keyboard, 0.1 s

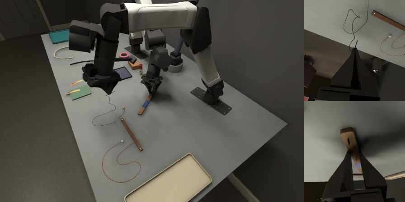R 12 517 560, -17 90 -41, 92 0 -39, 17. L -146 380 412, -32 94 -15, 67 11 -73, 1. Camera 1381, 1 72 70, 100 -2 0

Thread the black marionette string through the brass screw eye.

R> x4 L> a1 r4 e1 j1 x1
